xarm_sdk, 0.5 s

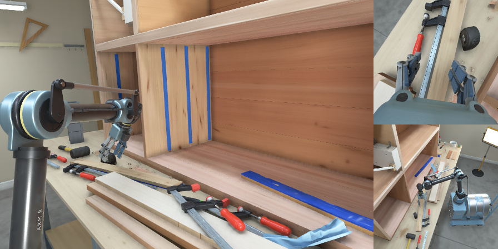R 873 327 62, -13 47 -87, 99 0 -15, 80. Camera 31 -602 436, 84 51 -20, 51 -86 -4
arm.set_servo_cartesian([873.4, 326.6, 61.6, -170.5, -27.9, 85.3])
arm.set_gripper_position(568)

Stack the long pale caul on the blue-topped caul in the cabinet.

arm.set_servo_cartesian([893.7, 309.3, 46.3, -179.9, -38.6, 87.4])
arm.set_gripper_position(592)
